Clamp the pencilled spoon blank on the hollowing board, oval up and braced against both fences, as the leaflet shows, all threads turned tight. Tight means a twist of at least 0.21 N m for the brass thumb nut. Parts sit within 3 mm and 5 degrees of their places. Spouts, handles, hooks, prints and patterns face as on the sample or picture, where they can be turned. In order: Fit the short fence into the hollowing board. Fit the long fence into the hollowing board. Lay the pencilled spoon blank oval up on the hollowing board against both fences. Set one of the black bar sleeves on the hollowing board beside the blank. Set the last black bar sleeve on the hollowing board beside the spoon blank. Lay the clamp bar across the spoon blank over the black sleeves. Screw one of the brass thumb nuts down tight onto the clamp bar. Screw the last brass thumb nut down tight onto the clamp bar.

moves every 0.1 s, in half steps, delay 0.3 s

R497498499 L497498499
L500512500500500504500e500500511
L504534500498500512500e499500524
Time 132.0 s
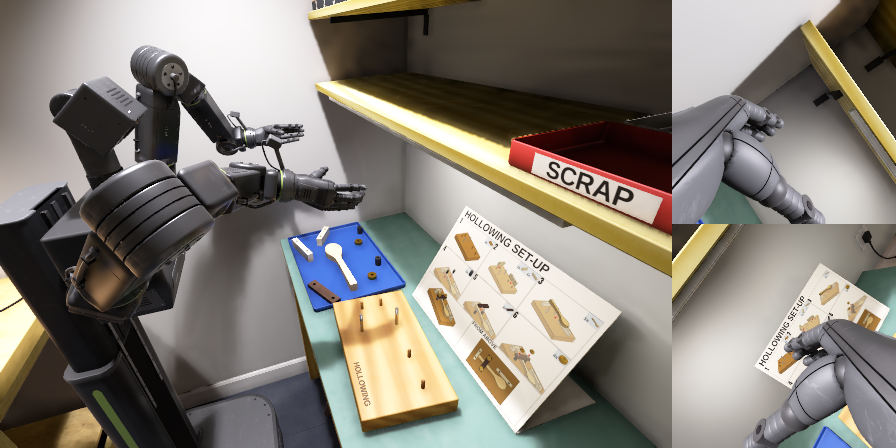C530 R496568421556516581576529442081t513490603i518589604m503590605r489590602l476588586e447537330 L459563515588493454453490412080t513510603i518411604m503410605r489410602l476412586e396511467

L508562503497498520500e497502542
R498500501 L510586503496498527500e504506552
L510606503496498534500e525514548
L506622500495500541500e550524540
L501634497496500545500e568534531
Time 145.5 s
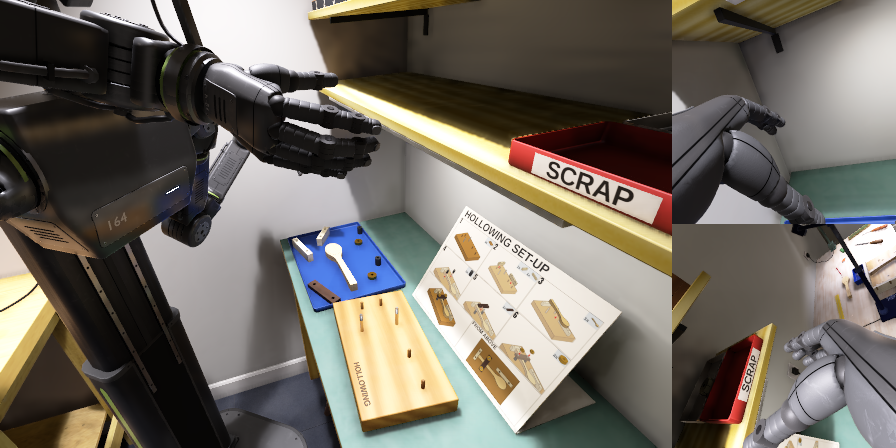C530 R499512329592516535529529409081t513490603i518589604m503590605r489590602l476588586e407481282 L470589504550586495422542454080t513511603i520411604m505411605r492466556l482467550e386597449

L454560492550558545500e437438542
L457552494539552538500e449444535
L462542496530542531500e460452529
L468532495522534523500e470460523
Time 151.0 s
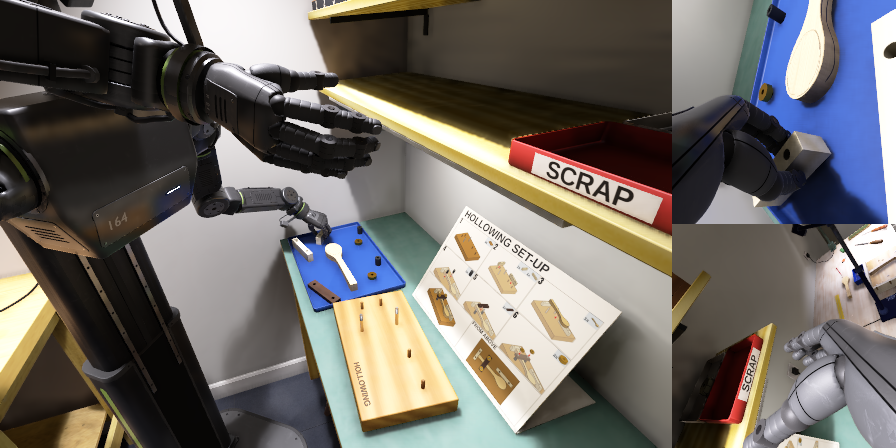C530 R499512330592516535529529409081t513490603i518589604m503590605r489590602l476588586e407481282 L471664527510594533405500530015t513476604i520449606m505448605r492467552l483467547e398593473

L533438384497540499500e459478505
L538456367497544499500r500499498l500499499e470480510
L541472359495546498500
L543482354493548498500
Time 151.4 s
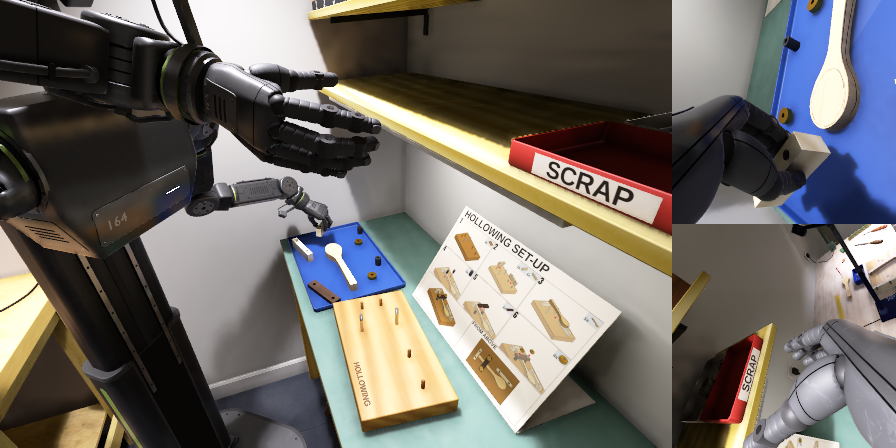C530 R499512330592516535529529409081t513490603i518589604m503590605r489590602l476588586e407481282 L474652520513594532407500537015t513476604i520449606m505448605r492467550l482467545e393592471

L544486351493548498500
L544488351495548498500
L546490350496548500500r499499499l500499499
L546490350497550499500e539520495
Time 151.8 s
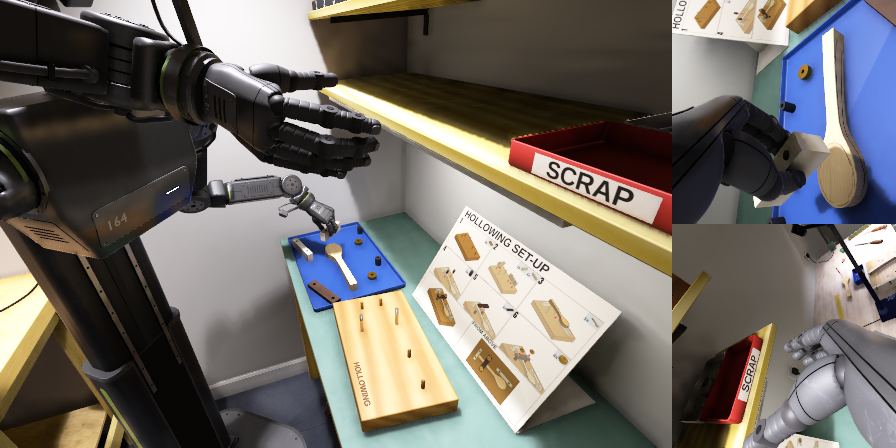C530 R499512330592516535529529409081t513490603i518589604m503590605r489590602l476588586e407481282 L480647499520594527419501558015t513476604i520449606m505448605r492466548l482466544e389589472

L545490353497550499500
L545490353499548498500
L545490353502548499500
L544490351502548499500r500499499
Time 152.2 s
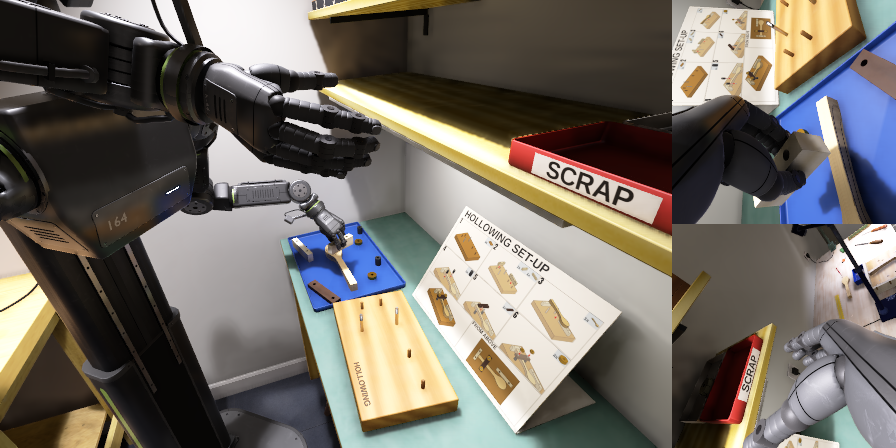C530 R499512329592516535529529409081t513490603i518589604m503590605r489590602l476588586e407481282 L488645476526595519436502577015t513476604i520449606m505449605r491465548l482465543e393591472

L543494354504546499500e577528482
L544500360504544499500e580528475
L539510375504538499500e577526467
L533520392502532499500e568522466
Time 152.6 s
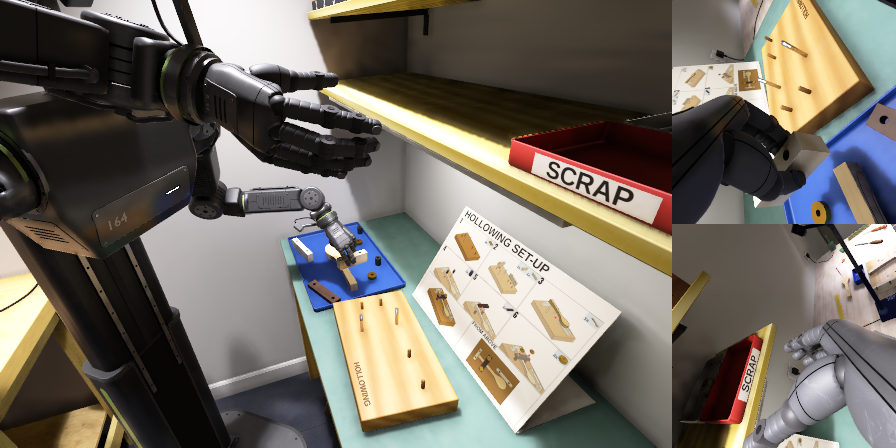C530 R499512329592516535529529409081t513490603i518589604m503590605r489590602l476588586e407481282 L496644452531594512458502591015t513476604i520449606m505449605r491465547l482465543e402595471

L524528419
L515534447
L506526472
L502516488499502498500
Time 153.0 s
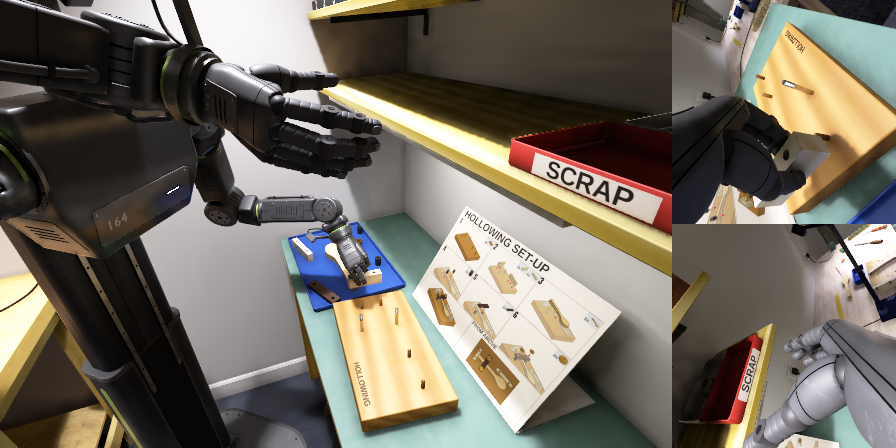C530 R499512329592516535529529409081t513490603i518589604m503590605r489590602l476588586e407481282 L502645432533594508478500598015t513476604i520449606m505449605r491464547l482465543e413599467

L499506496
hold
hold
hold
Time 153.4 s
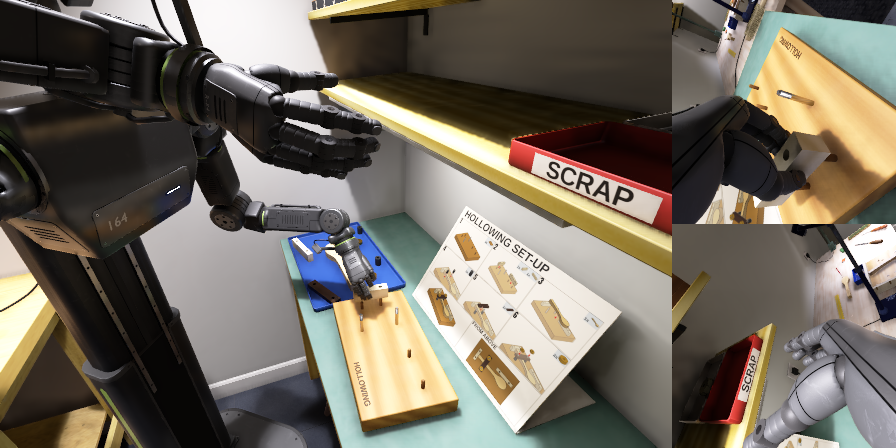C530 R499512329592516535529529409081t513490603i518589604m503590605r489590602l476588586e406481282 L505649425533594506483500598015t513476604i520449606m505449605r491464547l482465543e417601463

L498498501497498499500
L500500500495496498500
L500502500495494498500
L500506500
L498508501
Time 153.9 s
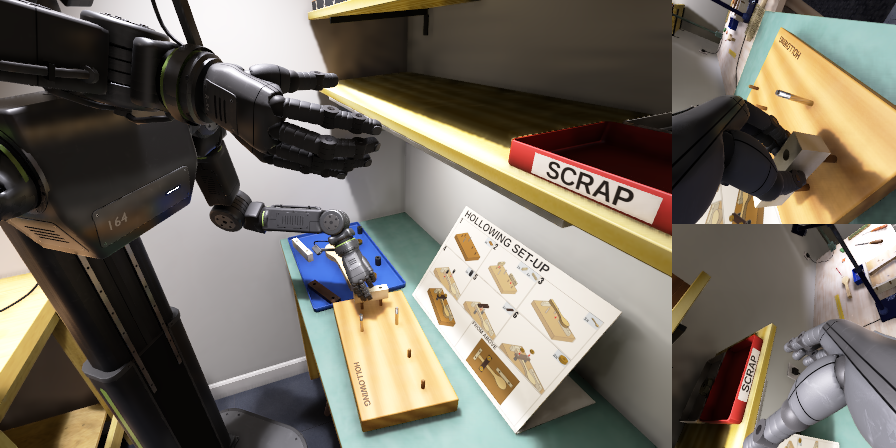C530 R499512329592516535529529409081t513490603i518589604m503590605r489590602l476588586e406481282 L505650425534594505482501598015t513476604i520449606m505449605r491464547l482465543e417601463

L498512501
L498514501
L498514501
L497514499
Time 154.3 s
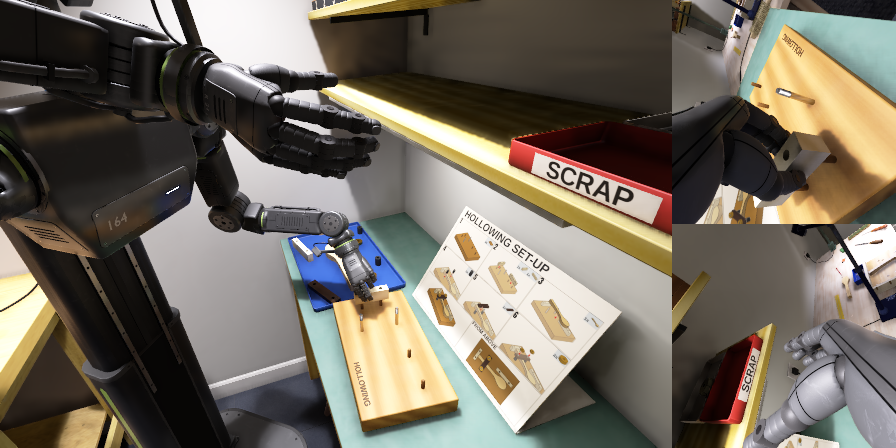C530 R499512329592516535529529409081t513490603i518589604m503590605r489590602l476588586e406481282 L505651425535594505480503598015t513476604i520449606m505449605r491464547l482465543e416601463

L497514499
L498516501
L498516501
L498516501
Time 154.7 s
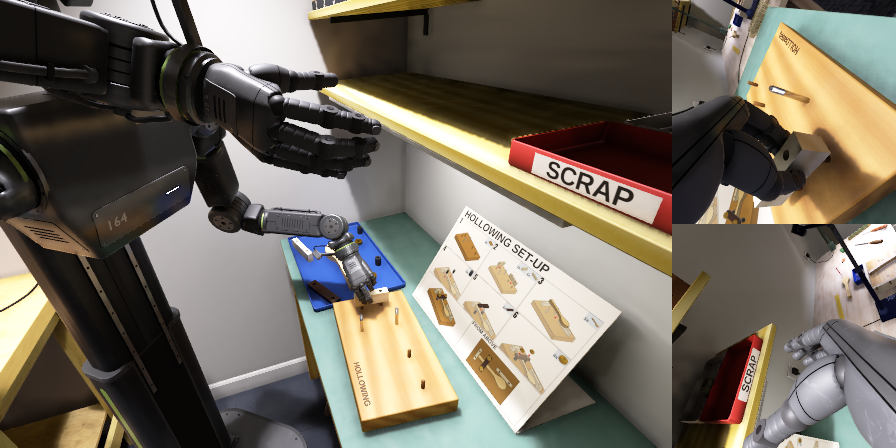C530 R499512329592516535529529409081t513490603i518589604m503590605r489590602l476588586e407481282 L505653425535594505480503598015t513476604i520449606m505449605r491464547l482465543e416601462

L498516501
L498516501
L498514501
L498510501
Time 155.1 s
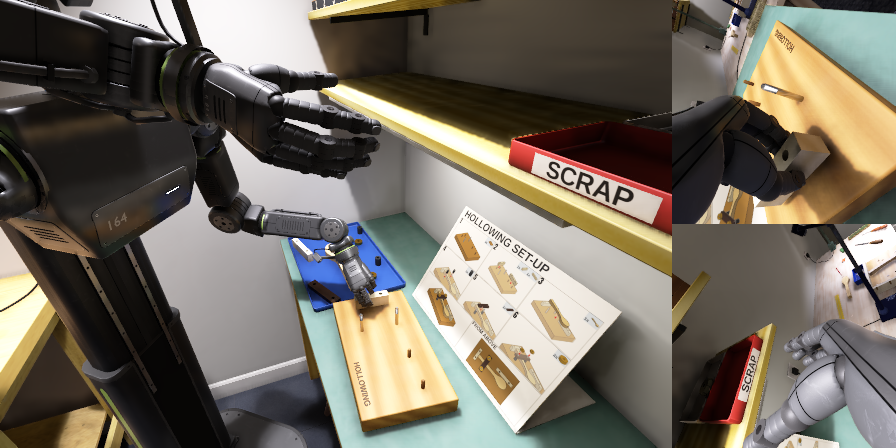C530 R499512329592516535529529409081t513490603i518589604m503590605r489590602l476588586e407481282 L505656425535594505480503598015t512476604i519449606m505449605r491464547l482465543e417601462

hold
hold
hold
L498498501
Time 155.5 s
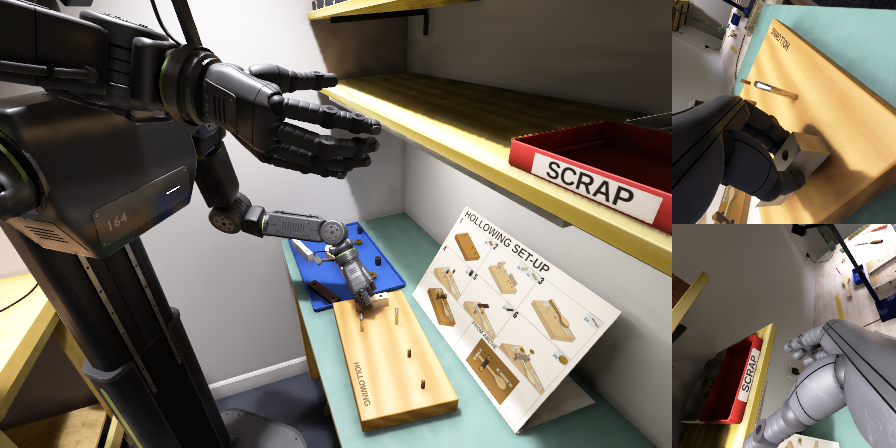C530 R499512329592516535529529409081t513490603i518589604m503590605r489590602l476588586e407481282 L505657425535594504480503598015t512477604i519449606m505449605r491464547l482465543e417602462

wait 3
L498500501t502484495i499509497
Lt501492498i500504498m500504498
L498502501t500501500i499500500m500499500
Li500499500
Lt500502500i500498500m500498500
Lt500502500i500498500m500498500
Lt500503500i500497500m500497500
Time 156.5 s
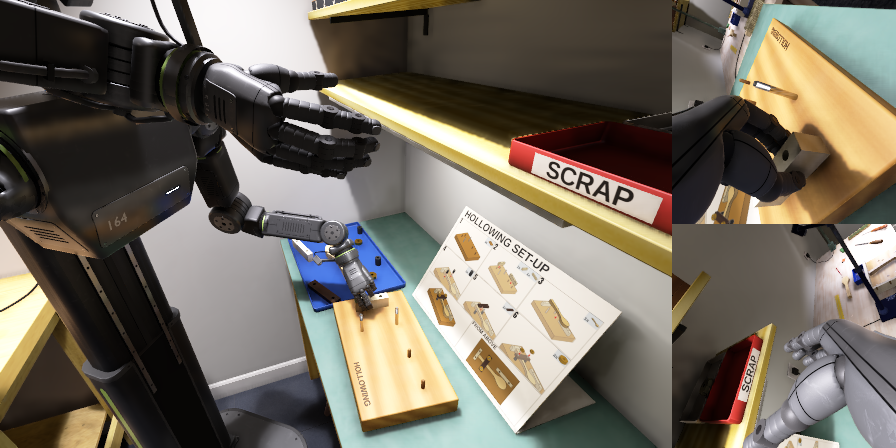C530 R499512329592516535529529409081t513490603i518589604m503590605r489590602l476588586e406481282 L505658425535594505480503598018t512478604i519448606m505447605r491464547l482465543e417602462

Lt501508500i500489500m500491500r500502502l500501501
Lt501512500i500485500m500486500r500502505l500502505
Li500487500m500487500r500501504l500501503
Lt500506500r500500503l500501502
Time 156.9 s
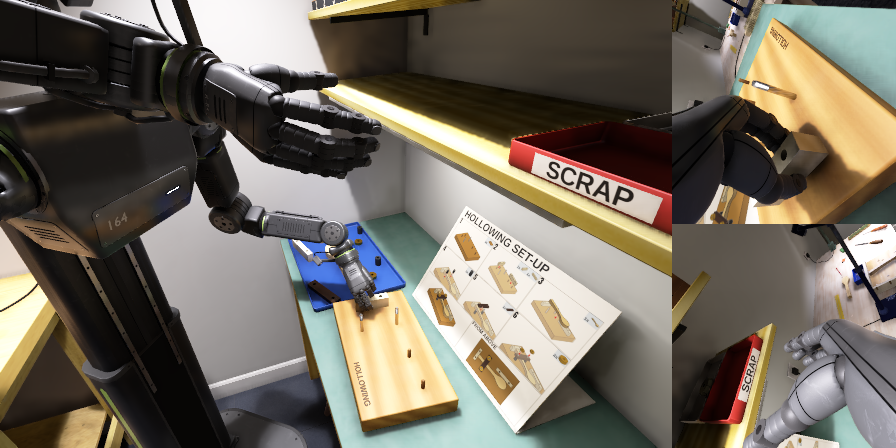C530 R499512329592516535529529409081t513490603i518589604m503590605r489590602l476588586e406481282 L505658425535594505480503598023t512480604i520445606m505445605r491464547l482465543e417602462

Lt500502500r500499503l500500501
hold
Lr500499503l501500501
Lr500500502l501500501
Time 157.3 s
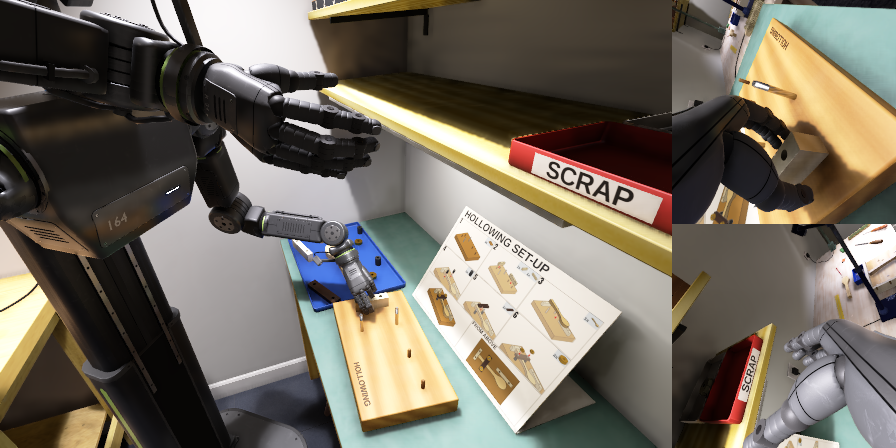C530 R499512329592516535529529409081t513490603i518589604m503590605r489590602l476588586e406481282 L505658425535594505480503598047t513491605i520431606m505431605r491466551l481467546e417602461

L499498503l501500501
Ll500500501
L499482503r500501501l500500501
L498460501l500500501
L498434507501496502500l500500501
L497416519500488504500l500500501
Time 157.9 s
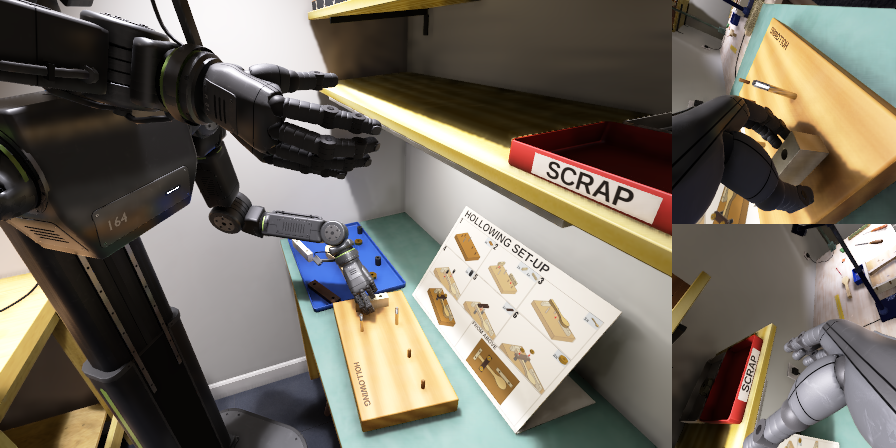C530 R499512329592516535529529409081t513490603i518589604m503590605r489590602l476588586e406481282 L505658425535594505480503598048t513491605i520431606m505430605r492465555l482467548e417601462

L494414539498476507500e480494514
L491426559497466510500e471494509
L487446576496458510500
L483464586493452509500
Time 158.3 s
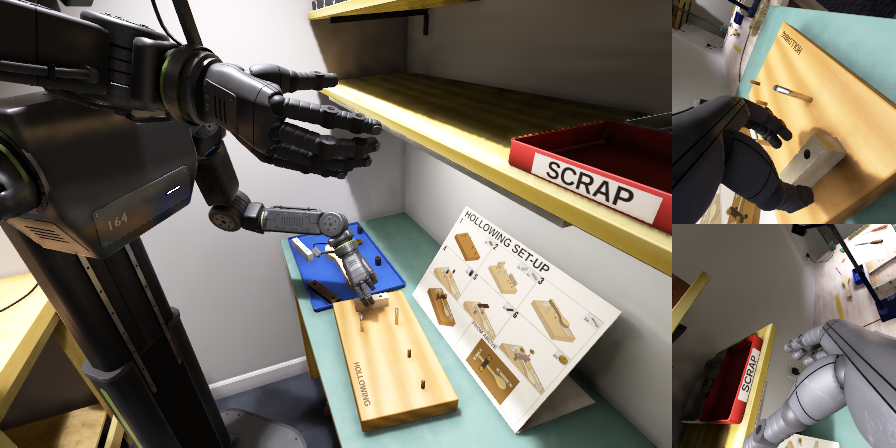C530 R499512329592516535529529409081t513490603i518589604m503590605r489590602l476588586e406481282 L505650426534594505478502598048t513491605i520431606m505430605r492466556l482467549e416601464

L478480592492450507500
L476490596491450504500
L472498597490450502500e443486503
L469502596490450497500e440480511
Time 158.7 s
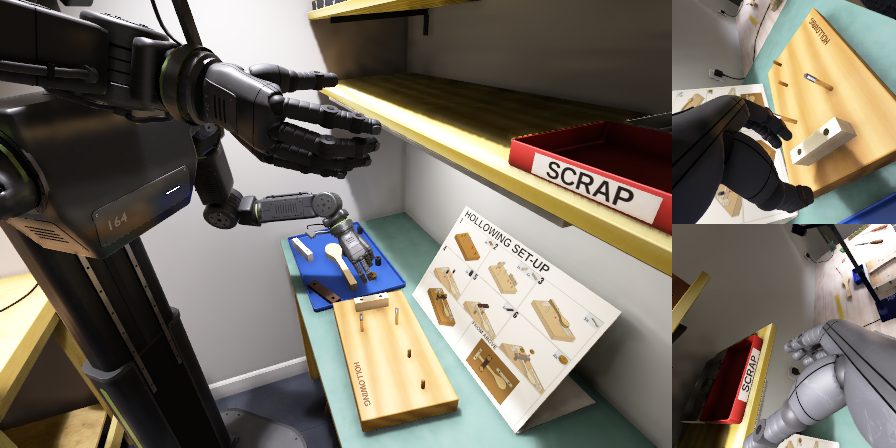C530 R499512329592516535529529409081t513490603i518589604m503590605r489590602l476588586e406481282 L503640437527596509459503591048t513491605i520431606m505430605r492466556l482467549e411600465

L465506596490448497500e436474519
L462508595491448495500e436470519
L458508594493448494500e436468517
L455508593493450494500e436464519
